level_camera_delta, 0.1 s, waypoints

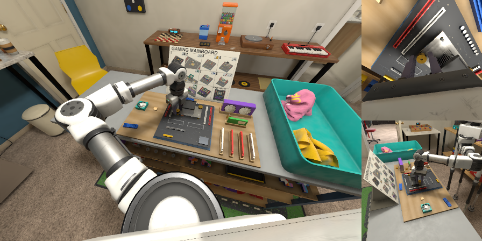R -17 484 470, 0 100 -1, 72 1 70, 33. Base. Camera 1370, 0 77 63, 100 0 0

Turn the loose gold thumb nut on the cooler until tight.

R499500500500488500493 B500500500
